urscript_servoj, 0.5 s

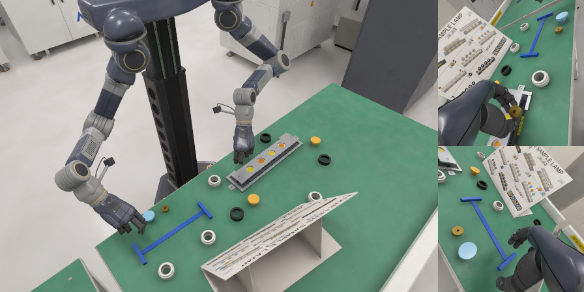R joints -75 -37 114 87 66 -82 -60, 359 -475 102, 0 0 -100, 91 42 0, 66, tips 16 6 125, 24 87 125, 6 87 125, -10 40 66, -21 39 60. L joints 43 42 -107 106 22 -58 30, 375 -15 74, 0 0 -100, -70 71 0, 16, tips 14 -32 124, 24 -65 126, 5 -60 124, -10 -42 56, -22 -42 51. Torso joints 659. Base. Camera 891 -544 906, -53 45 -72, 66 75 -3
servoj([-1.3108, -0.6431, 1.9847, 1.5158, 1.1571, -1.4358, -1.0422]) # right
rq_move(80) # right
set_thumb([0.016, 0.006, 0.125]) # right
set_index([0.024, 0.087, 0.125]) # right
set_middle([0.006, 0.087, 0.125]) # right
set_ring([-0.010, 0.040, 0.066]) # right
set_little([-0.021, 0.039, 0.060]) # right
servoj([0.7557, 0.7347, -1.8748, 1.8566, 0.3891, -1.0053, 0.5237]) # left
rq_move(213) # left
set_thumb([0.014, -0.032, 0.124]) # left
set_index([0.024, -0.065, 0.126]) # left
set_middle([0.005, -0.060, 0.124]) # left
set_ring([-0.010, -0.042, 0.056]) # left
set_little([-0.022, -0.042, 0.051]) # left
set_torso([0.659])
set_base([0.000, 0.000, 0.0000])

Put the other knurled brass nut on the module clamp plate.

servoj([-1.3112, -0.6438, 1.9849, 1.5168, 1.1569, -1.4361, -1.0409]) # right
rq_move(78) # right
set_middle([0.006, 0.087, 0.126]) # right
servoj([1.1313, 1.0231, -2.0509, 1.8972, 0.7237, -0.7354, 0.2701]) # left
rq_move(253) # left
set_thumb([0.018, -0.052, 0.117]) # left
set_index([0.022, -0.052, 0.122]) # left
set_middle([0.006, -0.054, 0.122]) # left
set_ring([-0.011, -0.043, 0.056]) # left
set_little([-0.021, -0.041, 0.051]) # left
set_base([0.000, 0.000, 0.0003])
